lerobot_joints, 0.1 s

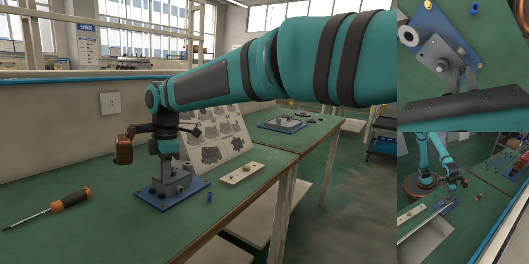R joints 22 9 96 0 74 -77, 700 -252 71, 0 0 -100, -83 56 0, 15. Camera 289 212 390, 53 -80 -28, -83 -56 4
{"j1.pos": 21.5, "j2.pos": 9.4, "j3.pos": 95.9, "j4.pos": -0.1, "j5.pos": 74.3, "j6.pos": -77.4, "grip.pos": 13}

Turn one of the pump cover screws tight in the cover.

{"j1.pos": 21.6, "j2.pos": 9.4, "j3.pos": 95.8, "j4.pos": -0.1, "j5.pos": 74.4, "j6.pos": -86.9, "grip.pos": 13}
